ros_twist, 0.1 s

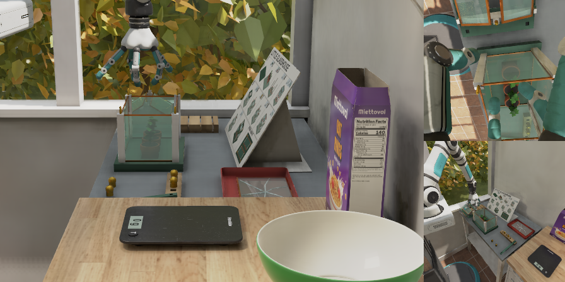R 448 280 191, 0 -1 -100, 57 -82 1, 70, tips 0 -43 147, 113 -36 129, 25 35 146, -25 34 147, -113 -36 129. Base. Camera 809 -1714 594, -7 96 -28, 100 8 1

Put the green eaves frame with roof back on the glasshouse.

twist: {linear: {x: 0.012, y: 0.079, z: -0.046}, angular: {x: 0.02, y: -0.01, z: -0.67}}
gripper: {position: 0.071}
thumb: {thumb_x: 0.000, thumb_y: 0.000, thumb_z: 0.000}
index: {index_x: 0.000, index_y: 0.000, index_z: 0.000}
middle: {middle_x: 0.000, middle_y: 0.000, middle_z: 0.000}
ring: {ring_x: 0.000, ring_y: 0.000, ring_z: 0.000}
little: {little_x: 0.000, little_y: 0.000, little_z: 0.000}
cmd_vel: {linear: {x: 0.000, y: 0.000}, angular: {z: 0.00}}
